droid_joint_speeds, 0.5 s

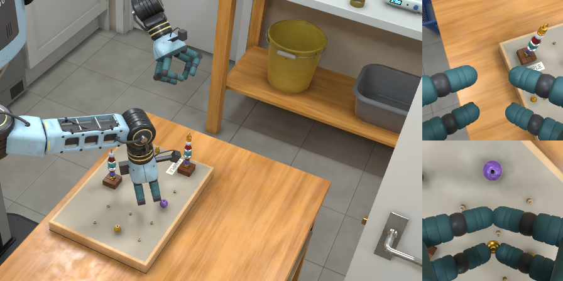R joints 79 13 -92 62 81 -75 100, 575 -46 966, 8 7 -99, 64 -77 0, 0, tips 19 -6 108, 19 7 108, -19 10 109, -19 -9 109. L joints 102 78 -109 126 -121 45 -48, 528 241 1104, 66 -24 -71, -34 -94 0, 22, tips 19 19 109, 19 -19 109, -19 -19 109, -19 19 109. Torso joints 805. Base. Camera 1072 -954 2086, -27 70 -67, 90 42 8

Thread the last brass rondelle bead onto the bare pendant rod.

[0.21, 0.17, 0.03, 0.85, 0.06, -0.22, 0.66, 1.00, 0.000, 0.000, 0.000, 0.000, 0.000, 0.000, 0.000, 0.000, 0.000, 0.000, 0.000, 0.000, 0.00, 0.00, 0.00, -0.01, 0.01, 0.00, 0.00, 0.80, 0.000, 0.000, 0.000, 0.000, 0.000, 0.000, 0.000, 0.000, 0.000, 0.000, 0.000, 0.000, -0.001, 0.000, 0.000, 0.000]
